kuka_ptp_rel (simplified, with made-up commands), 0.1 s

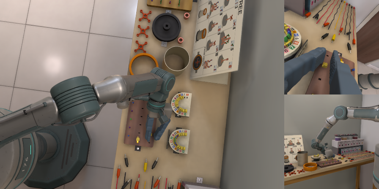R joints -30 78 63 136 -79 137, 605 138 56, -4 -80 -59, -99 -7 16, 15. Torso joints 380. Base. Camera 559 135 1301, 0 13 -99, 99 13 1

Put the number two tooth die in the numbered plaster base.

PTP_REL {A1 0.16, A2 0.40, A3 -0.84, A4 0.60, A5 -0.64, A6 0.03}
